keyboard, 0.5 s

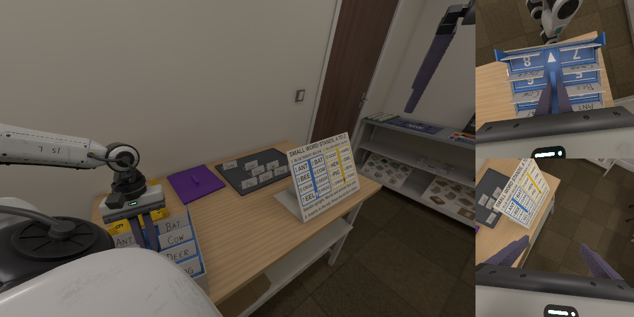R 348 66 259, 27 91 31, 75 0 -66, 128. L -236 443 289, 10 97 -20, -91 0 -41, 12. Base. Camera 587, 0 50 87, 100 0 0

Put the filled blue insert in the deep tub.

L> f46 x12
